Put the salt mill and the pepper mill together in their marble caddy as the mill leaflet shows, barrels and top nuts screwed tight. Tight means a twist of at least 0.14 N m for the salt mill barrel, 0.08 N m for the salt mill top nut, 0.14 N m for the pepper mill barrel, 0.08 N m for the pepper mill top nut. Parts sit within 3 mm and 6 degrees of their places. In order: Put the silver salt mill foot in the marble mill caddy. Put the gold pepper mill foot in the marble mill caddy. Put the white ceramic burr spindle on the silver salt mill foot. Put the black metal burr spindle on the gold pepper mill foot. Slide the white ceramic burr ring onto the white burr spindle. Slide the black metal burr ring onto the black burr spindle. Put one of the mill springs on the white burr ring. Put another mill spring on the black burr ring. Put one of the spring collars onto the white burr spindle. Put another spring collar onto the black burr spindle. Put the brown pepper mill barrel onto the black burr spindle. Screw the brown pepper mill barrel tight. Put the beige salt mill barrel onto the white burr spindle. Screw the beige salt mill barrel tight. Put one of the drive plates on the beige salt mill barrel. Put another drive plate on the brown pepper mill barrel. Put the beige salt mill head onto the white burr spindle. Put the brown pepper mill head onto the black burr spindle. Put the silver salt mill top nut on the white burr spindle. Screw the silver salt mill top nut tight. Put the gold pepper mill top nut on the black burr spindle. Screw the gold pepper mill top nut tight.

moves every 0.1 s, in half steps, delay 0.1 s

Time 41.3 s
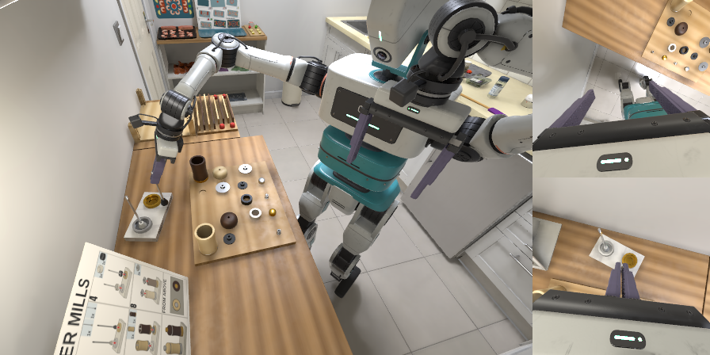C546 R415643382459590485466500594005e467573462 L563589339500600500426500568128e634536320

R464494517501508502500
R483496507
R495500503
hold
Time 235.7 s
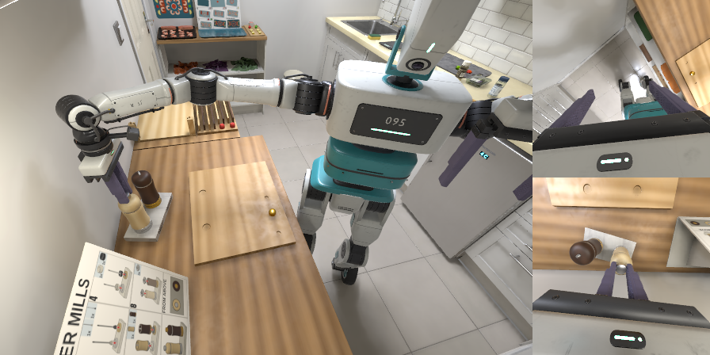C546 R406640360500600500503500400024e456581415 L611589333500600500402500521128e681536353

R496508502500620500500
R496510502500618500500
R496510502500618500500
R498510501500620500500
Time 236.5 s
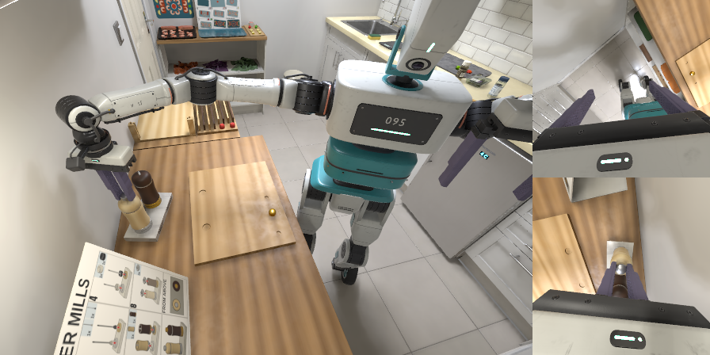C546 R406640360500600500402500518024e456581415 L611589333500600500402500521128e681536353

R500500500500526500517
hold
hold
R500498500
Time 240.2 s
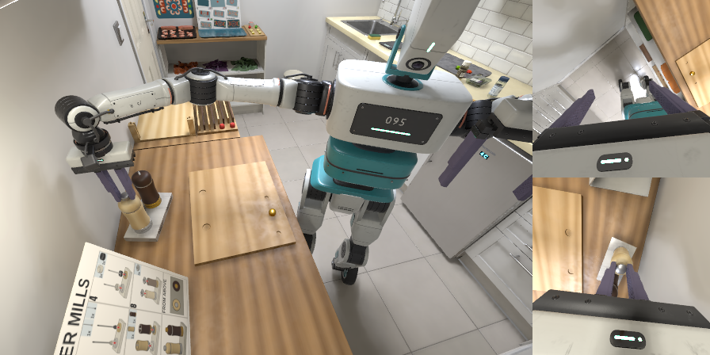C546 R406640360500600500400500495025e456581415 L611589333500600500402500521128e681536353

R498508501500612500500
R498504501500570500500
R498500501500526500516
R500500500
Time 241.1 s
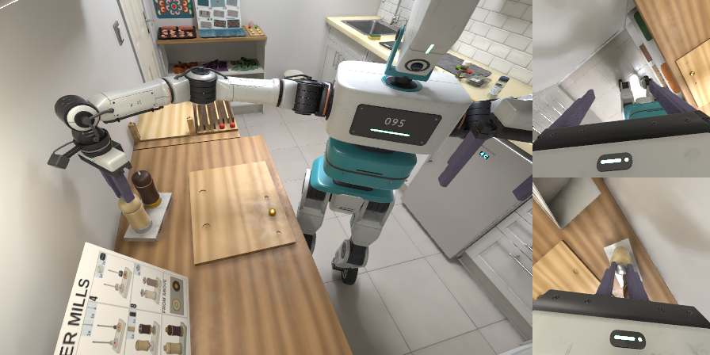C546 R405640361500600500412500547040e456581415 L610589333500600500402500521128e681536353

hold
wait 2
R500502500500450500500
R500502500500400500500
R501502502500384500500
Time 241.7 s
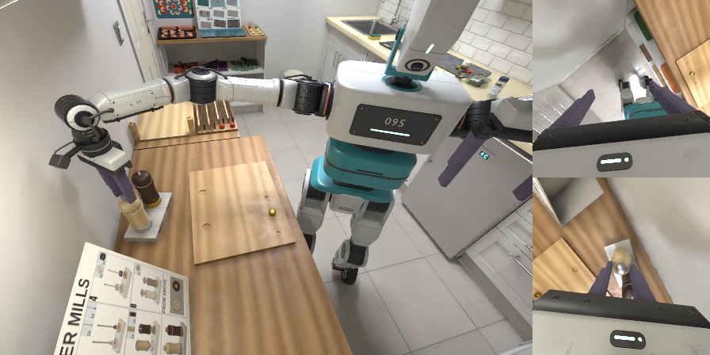C546 R405639360500600500406500534041e456581415 L610589333500600500402500521128e681536353

R501502502500382500500
R500500500500382500500
R500500500500382500500
R500500500500382500500e501496502
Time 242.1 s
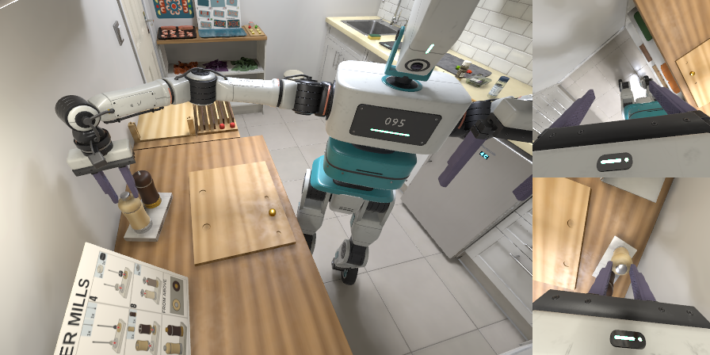C546 R406640361500600500414500449041e456581415 L610589333500600500402500521128e681536353

R500500500500382500500
R500500500500382500500
R500500500501382502500
R500500500501382502500
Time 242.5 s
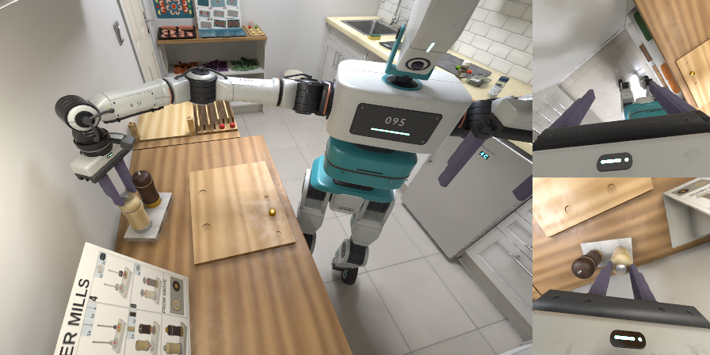C546 R406640361500600500497500400041e456581415 L610589333500600500402500521128e681536353

R500500500500390500472
R500500500500432500500
R500500500500476500500
hold
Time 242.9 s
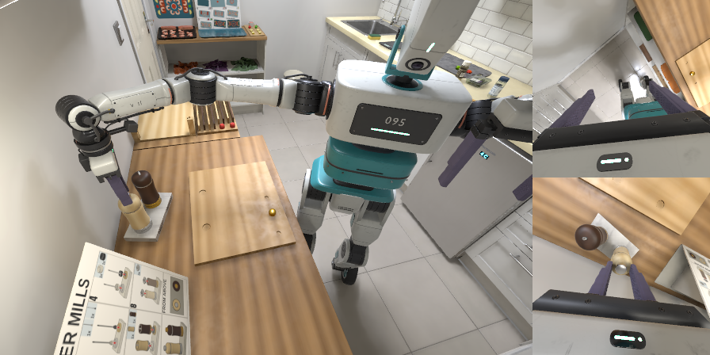C546 R406640360500600500556500417041e456582416 L610589333500600500402500521128e681536353

hold
hold
R500500500500508500500
R500504500500550500500e499496498
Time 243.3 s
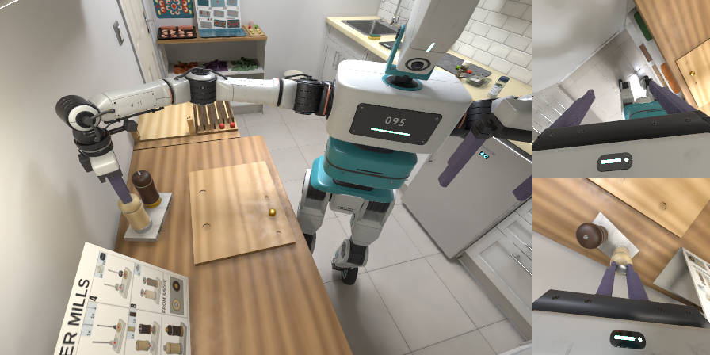C546 R406640361500600500557500418024e456582416 L610589333500600500402500521128e681536353

R497508499500594500500
R497508499500614500500
R498508501500620500500
R498508501500620500500
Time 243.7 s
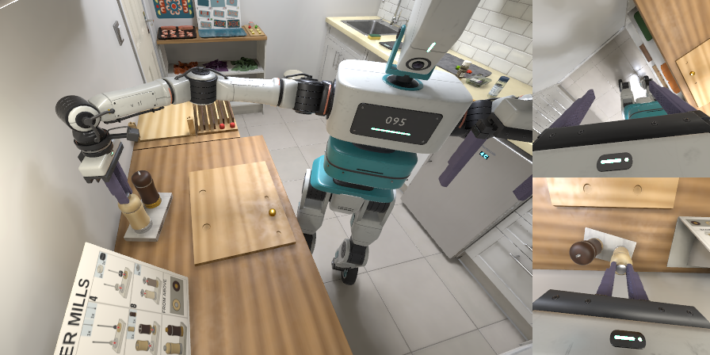C546 R406640360500600500492500400024e456581415 L611589333500600500402500521128e681536353

R498508501500618500500e501496502
R498508501500618500500
R498508501500620500500
R498508501500620500500
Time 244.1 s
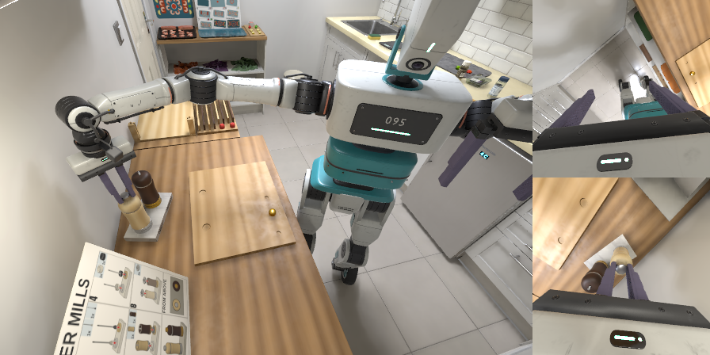C546 R406640360500600500425500434024e456581415 L611589333500600500402500521128e681536353

R498508501498620501500
R498508501498620501500
R498508501499612498500
R498504501499570498500
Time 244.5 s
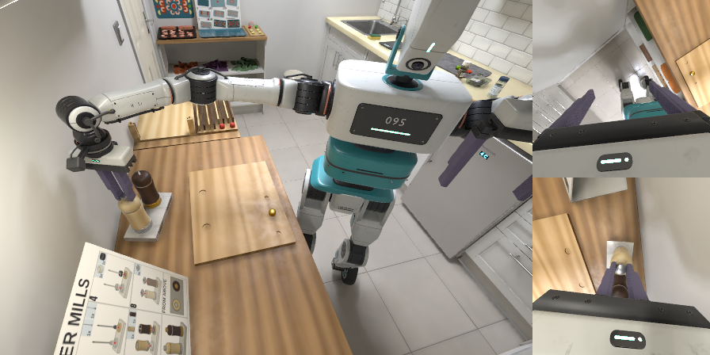C546 R406640360499600500402499518024e456581415 L611589333500600500402500521128e681536353

R500500500500526500517
hold
R500498500
hold
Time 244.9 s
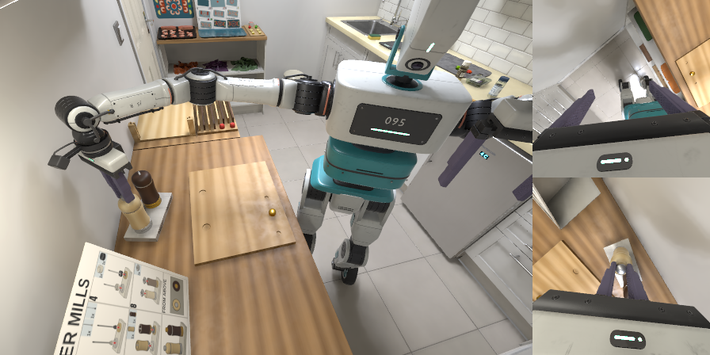C546 R405640360500600500412500547024e456581415 L610589333500600500402500521128e681536353

hold
hold
hold
hold
R500502500500450500500
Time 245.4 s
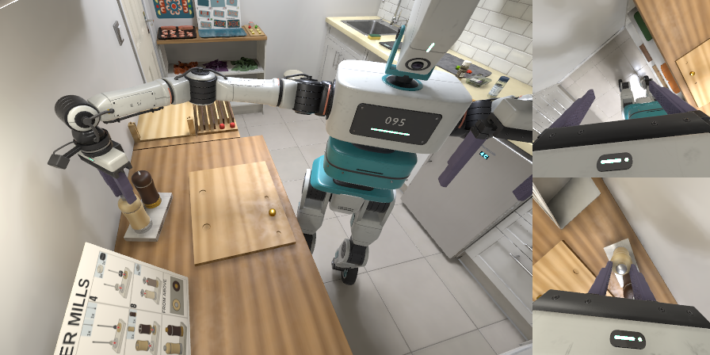C546 R405640360500600500412500547041e456581415 L610589333500600500402500521128e681536353

R500502500500402500500e501494502
R501502502500386500500
R500500500500384500500
R500500500500382500500
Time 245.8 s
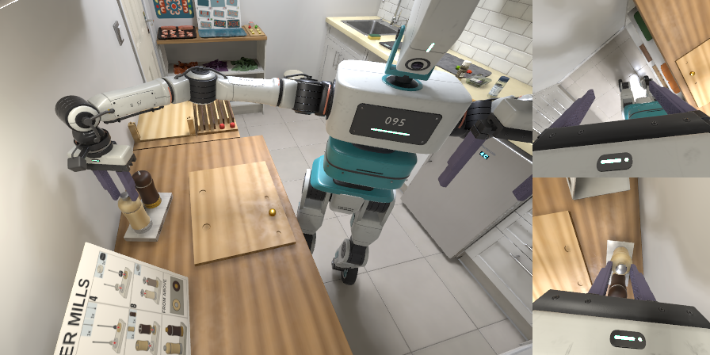C546 R406640361500600500402500481041e456581416 L610589333500600500402500521128e681536353

R500500500500382500500
R500500500500384500500
R500500500500384500500
R500500500500384500500
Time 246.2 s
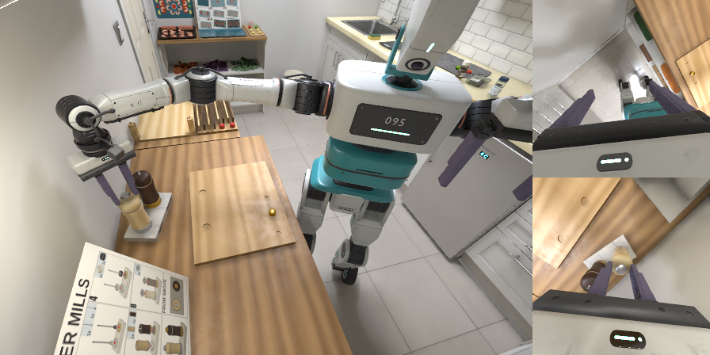C546 R406640360500600500443500418041e456581416 L610589333500600500402500521128e681536353

R500500500502384499500
R500500500503384501500e503492496
R500500500500390500471
R500500500500432500500
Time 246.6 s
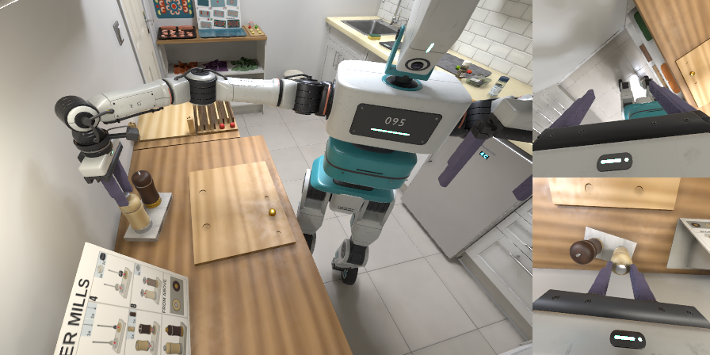C546 R406640360500600500527500404041e456581415 L610589333500600500402500521128e681536353

R500500500500476500500
hold
R500500500
hold
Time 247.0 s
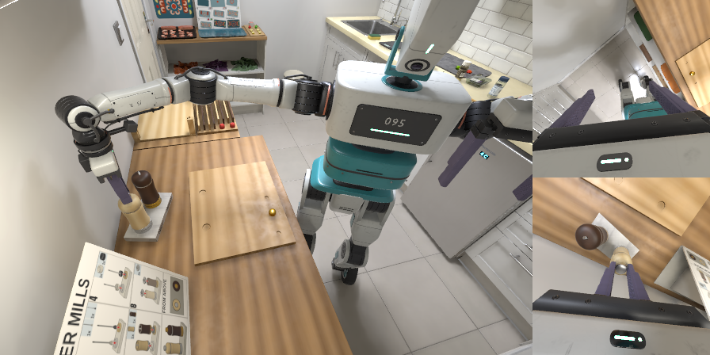C546 R406640360500600500555500417025e456581415 L610589333500600500402500521128e681536353

R500502500500508500500
R498504501500550500500
R498508501500594500500
R497510499500614500500
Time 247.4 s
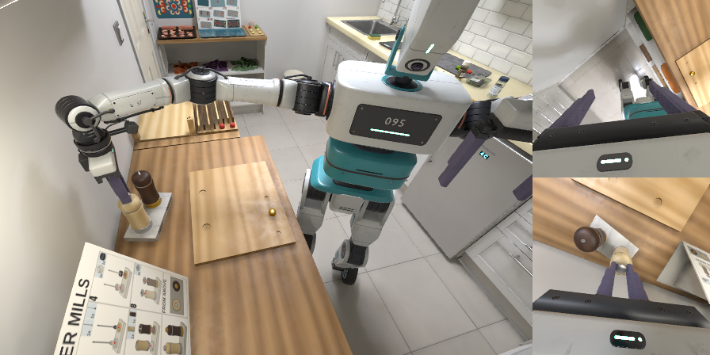C546 R406640360500600500532500405024e456581415 L610589333500600500402500521128e681536353

R498510501500618500500
R498510501500620500500
R498510501500620500500
R498510501500620500500e500498504
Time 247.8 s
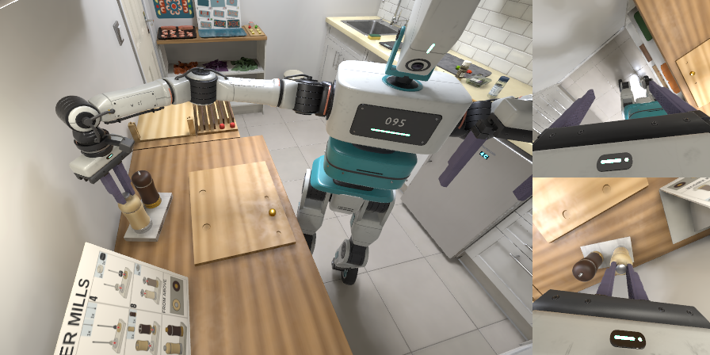C546 R406640360500600500457500410024e456581415 L611589333500600500402500521128e681536353

R498510501500620500500e500498504
R496510502500618500500e501498502
R496508502500610500500
R498504501500570500500
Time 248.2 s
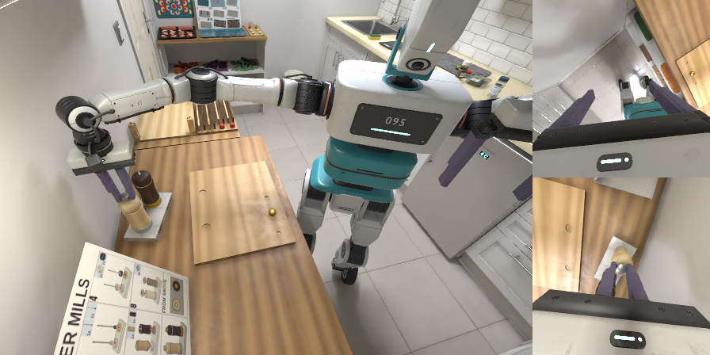C546 R406640360500600500403500476024e456580415 L611589333500600500402500521128e681536353

R500502500500526500517
R500500500
hold
hold
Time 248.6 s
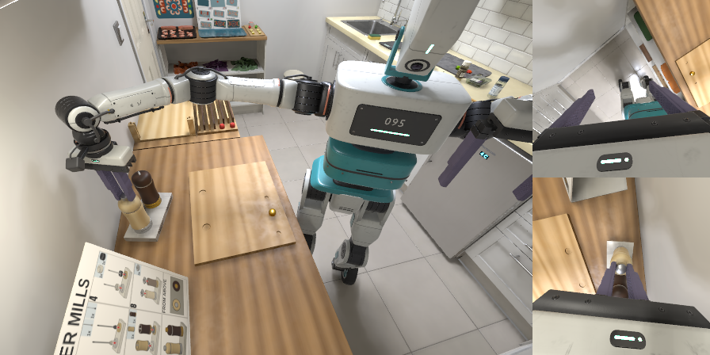C546 R406640360500600500400500507024e456580415 L610589333500600500402500521128e681536353

hold
hold
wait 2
R500500500500452500500
R500500500500402500500
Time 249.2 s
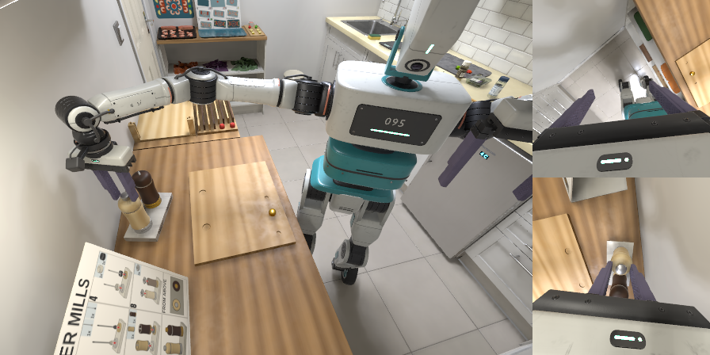C546 R405640360500600500400500503041e456581415 L610589333500600500402500521128e681536353

R501500502500384500500
R500500500500382500500
R500500500500382500500
R500500500502382499500
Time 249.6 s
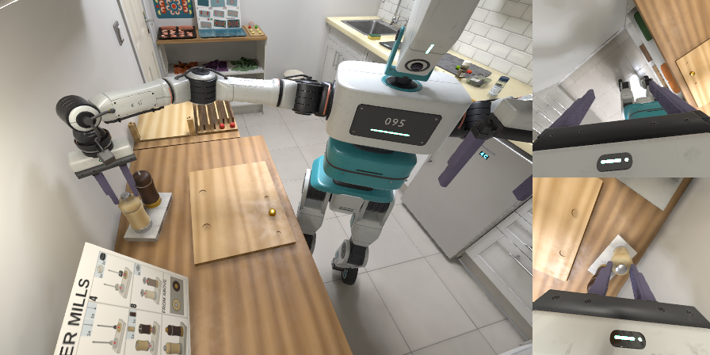C546 R405640360500600500434499425041e456581416 L610589333500600500402500521128e681536353

R500500500502382499500
R500500500500382500500e500494500
R500502500500382500500
R500500500500390500471
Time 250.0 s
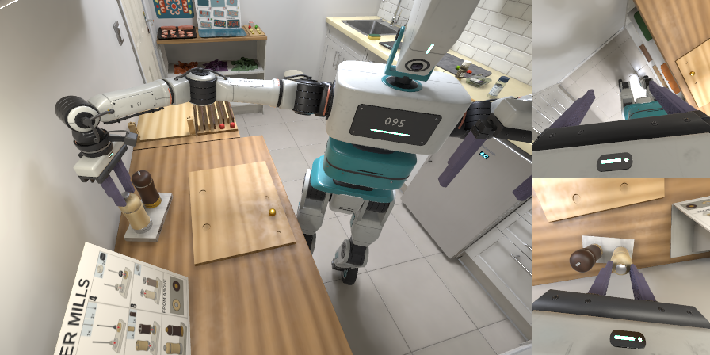C546 R406640360500600500505500400041e456581415 L610589333500600500402500521128e681536353

R500500500500432500500
R500500500500476500500
hold
R500500500
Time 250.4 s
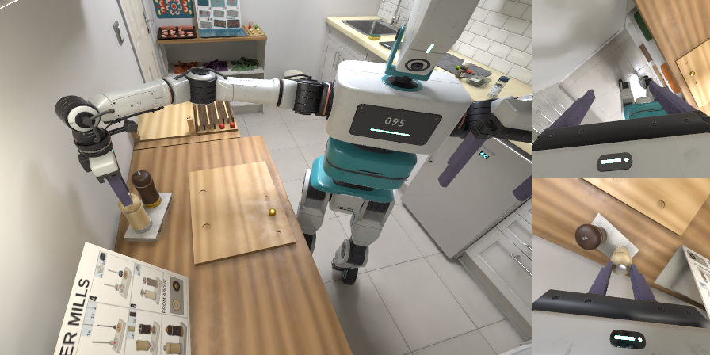C546 R406640360500600500555500417027e456581415 L610589333500600500402500521128e681536353

hold
R500500500500510500500
R498504501500550500500
R498508501500594500500
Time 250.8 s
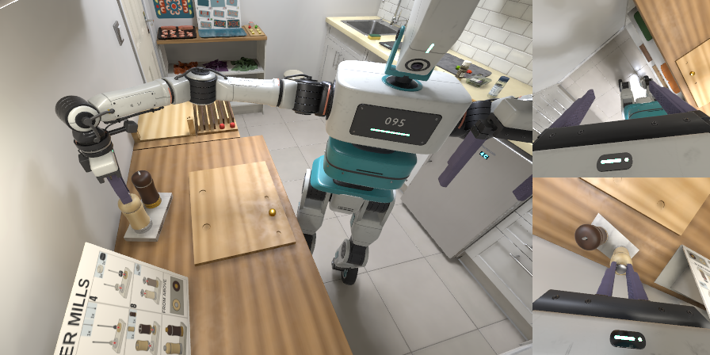C546 R406640360500600500548500412024e456581415 L610589333500600500402500521128e681536353

R498508501500614500500
R498508501500618500500
R498508501500618500500
R498508501500618500500e498498501
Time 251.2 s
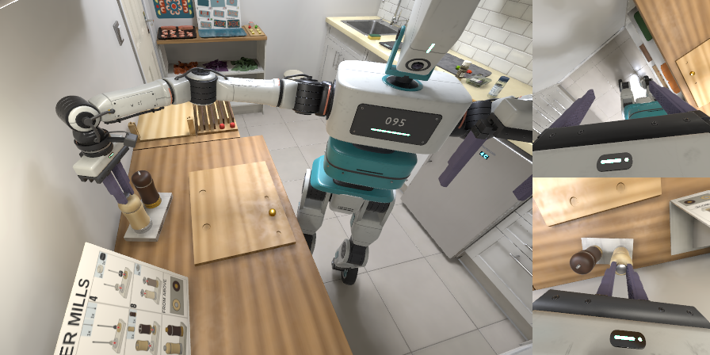C546 R406640360500600500478500402024e456581415 L611589333500600500402500521128e681536353

R498508501500620500500e499496503
R498508501500620500500e499500503
R498508501500618500500
R498508501500610500500
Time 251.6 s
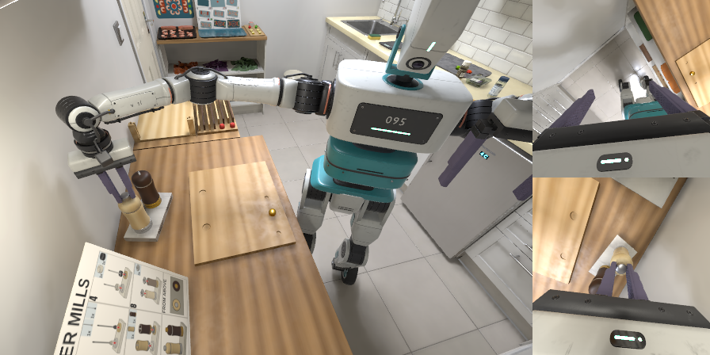C546 R406640360500600500406500466024e456581415 L611589333500600500402500521128e681536353

R498504501500570500500
R500500500500526500517
hold
R500498500
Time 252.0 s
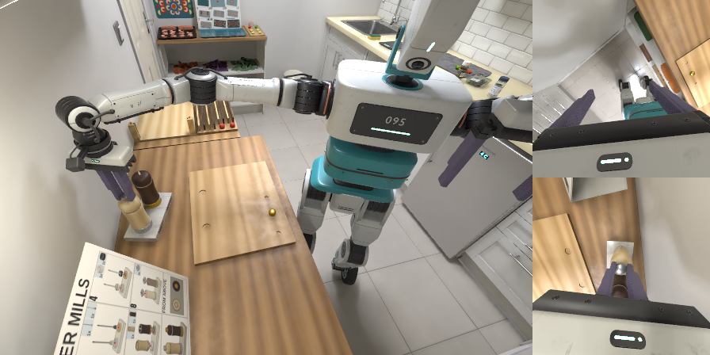C546 R406640360500600500400500507024e456581415 L610589333500600500402500521128e681536353

hold
hold
R500500500
hold
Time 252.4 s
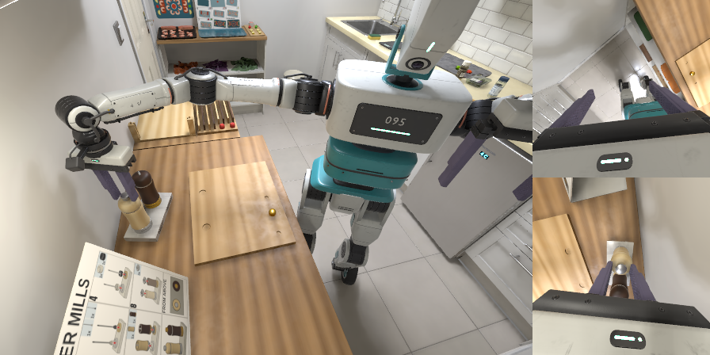C546 R405640360500600500400500507041e456581415 L610589333500600500402500521128e681536353

hold
R500502500500460500500
R500502500500418500500
R500500500500402500500
R500500500500402500500e500496500
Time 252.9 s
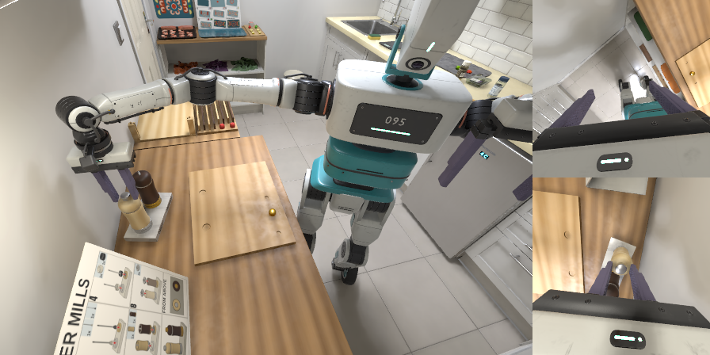C546 R405640360500600500408500460041e456581415 L610589333500600500402500521128e681536353

R500500500500402500500
R500500500500402500500
R500502500502402499500
R500500500500402500500
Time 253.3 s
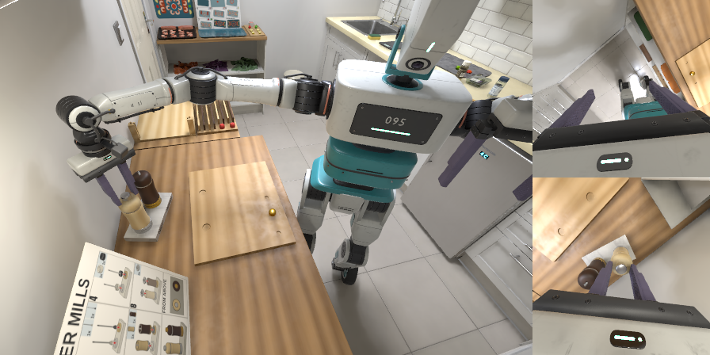C546 R405640361500600500460500409041e456581415 L610589333500600500402500521128e681536353

R500500500500402500500
R501500502500402500500
R500500500500402500500
R500500500500408500472e500492496
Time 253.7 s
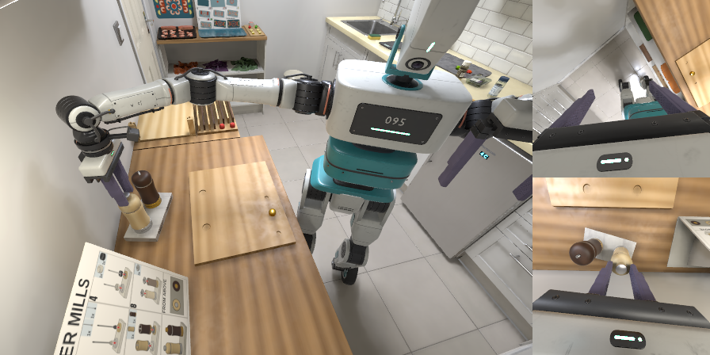C546 R406640361500600499532499405041e456582416 L610589333500600500402500521128e681536353

R500500500500442500500
hold
hold
hold
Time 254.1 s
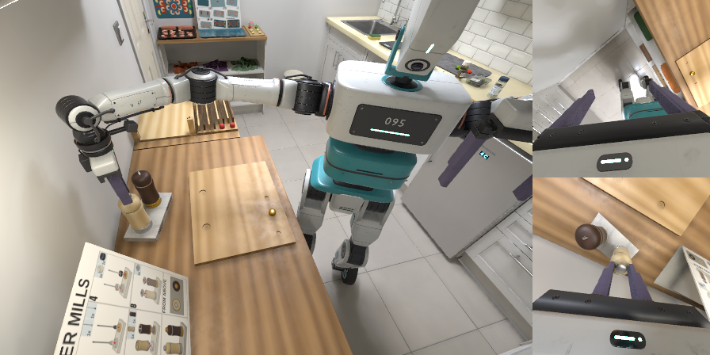C546 R406640360500600499555499417025e456581416 L610589333500600500402500521128e681536353

hold
R500502500500508500500
R498506501500550500500
R498510501500594500500
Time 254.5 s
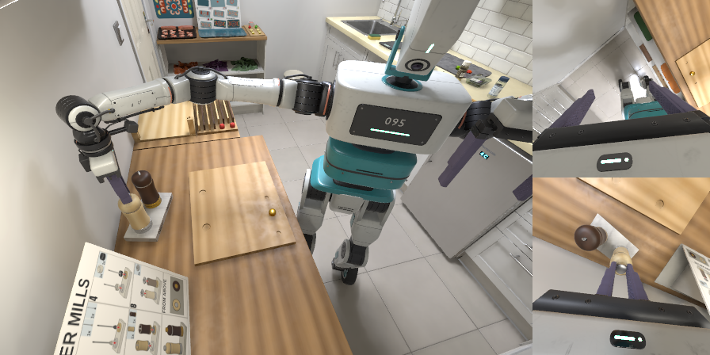C546 R406640360500600499549499413024e456581416 L610589333500600500402500521128e681536353

R497510499502614499500
R497510499502618499500
R498510501500620500500
R499510503500620500500
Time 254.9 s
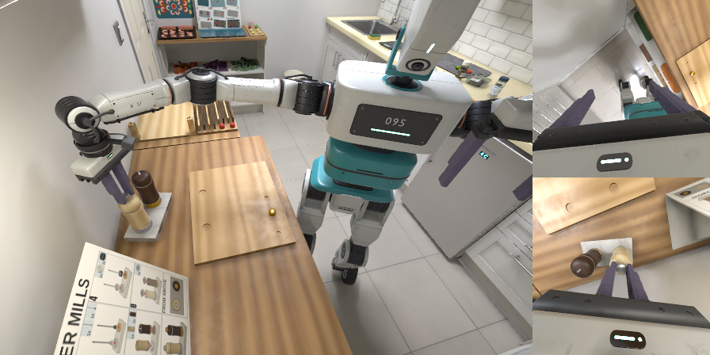C546 R406640360500600500468500405024e456581414 L611589333500600500402500521128e681536353

R496510502500618500500
R498510501500618500500e499498503
R498510501500620500500e500496504
R498510501500612500500
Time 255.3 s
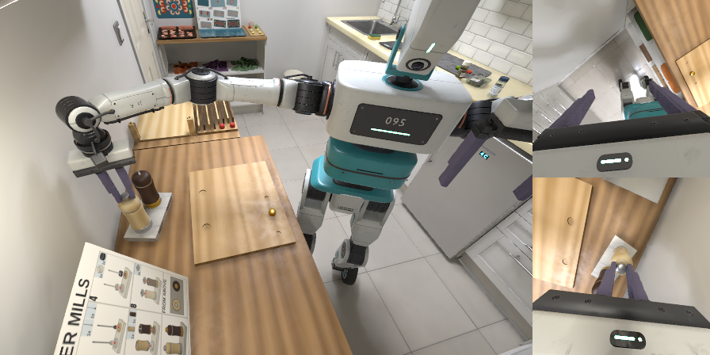C546 R406640360500600500406500465024e456581415 L611589333500600500402500521128e681536353

R498506501499570498500
R500502500500526500517
R500500500
hold
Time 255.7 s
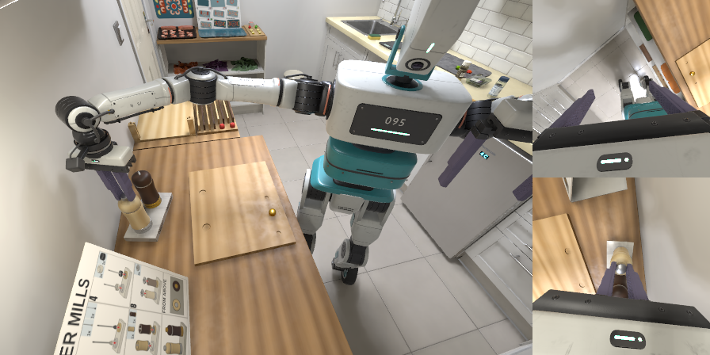C546 R405640360500600500400500507024e456581415 L610589333500600500402500521128e681536353

hold
hold
hold
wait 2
R500500500500450500500
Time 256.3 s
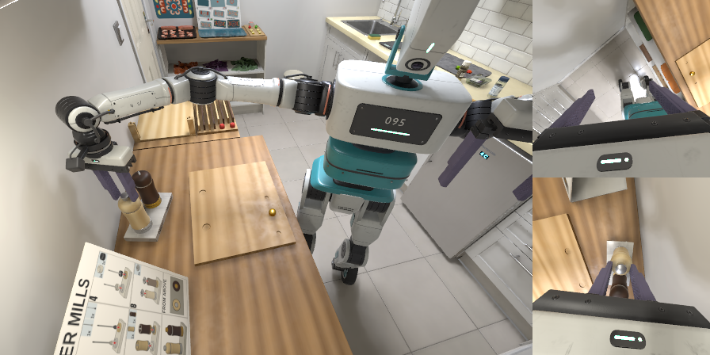C546 R405640360500600500400500507041e456581415 L610589333500600500402500521128e681536353

R500500500500402500500
R500502500500384500500
R500500500500382500500
R500500500500382500500
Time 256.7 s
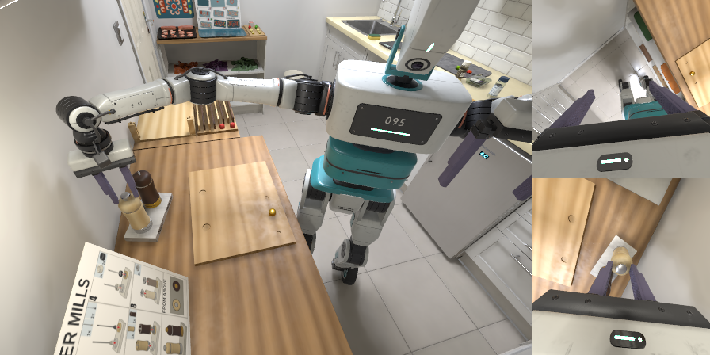C546 R405640360499600500426499433041e456581416 L610589333500600500402500521128e681536353

R500500500502382499500
R500500500502382499500e503494496
R502500499500382500500
R500500500500382500500
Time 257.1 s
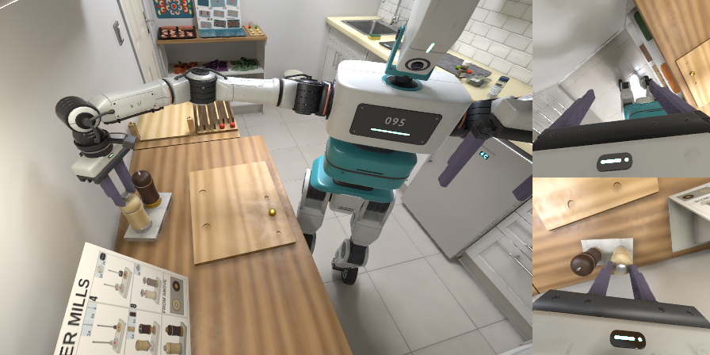C546 R406640360500600500505500400041e456581416 L610589333500600500402500521128e681536353

R498500501500390500472
R500500500500432500500
R500500500500476500500
R500500500
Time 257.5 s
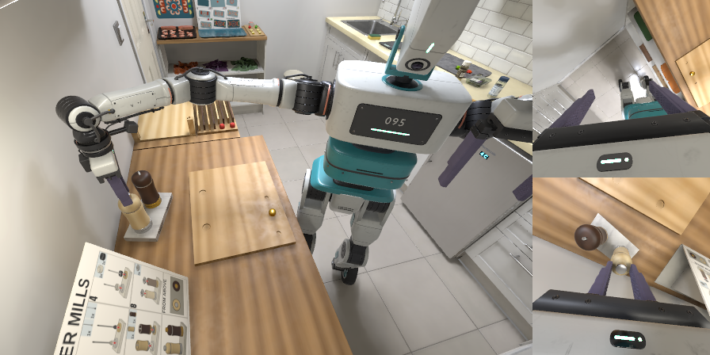C546 R405640361500600500555500417028e456581416 L610589333500600500402500521128e681536353

hold
hold
R500502500500508500500
R500506500500550500500
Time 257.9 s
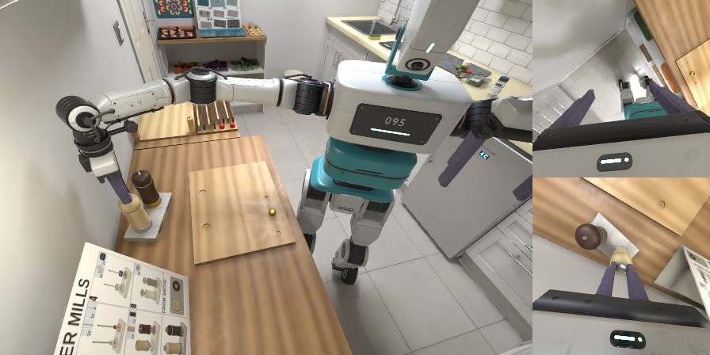C546 R405640360500600500554500416025e456581416 L610589333500600500402500521128e681536353

R498508501500594500500
R498510501500614500500
R498510501500618500500e499494498
R498510501500620500500
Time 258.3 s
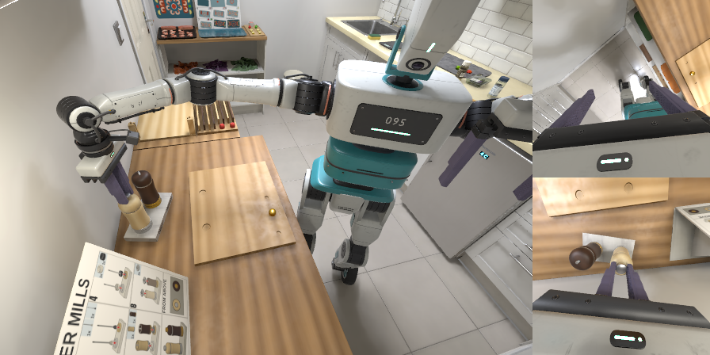C546 R406640360499600500479500402025e456581415 L611589333500600500402500521128e681536353

R496510502499620498500
R498510501499620498500
R498510501500620500500
R498510501500620500500
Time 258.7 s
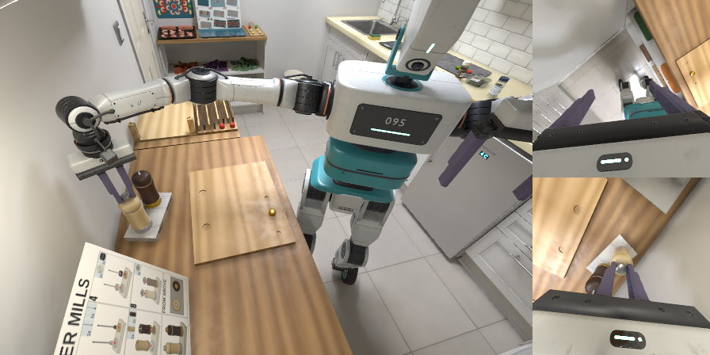C546 R406640360500600500416500446025e456581415 L611589333500600500402500521128e681536353

R498508501500610500500
R498504501500570500500
R500502500500526500516
R500500500
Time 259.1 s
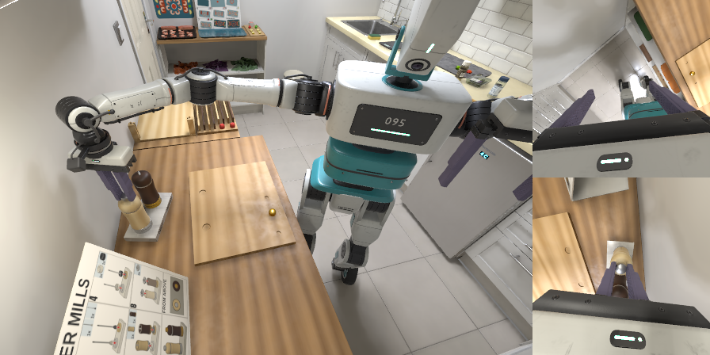C546 R406640360500600500400500507025e456581415 L610589333500600500402500521128e681536353

hold
hold
hold
hold
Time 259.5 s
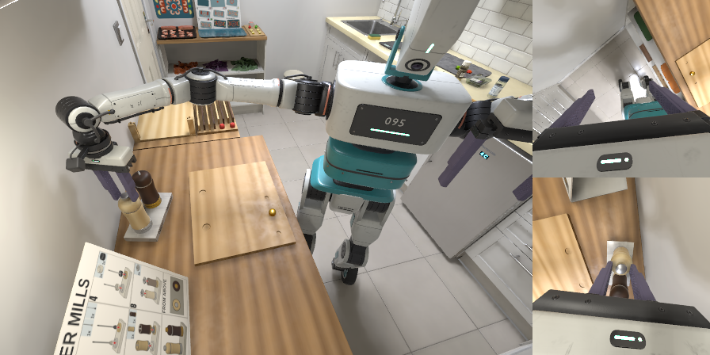C546 R406640361500600500400500507041e456581415 L610589333500600500402500521128e681536353

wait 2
R500478500500464500500
R500462500500428500500
R500472500500416500500
R500492500500416500469
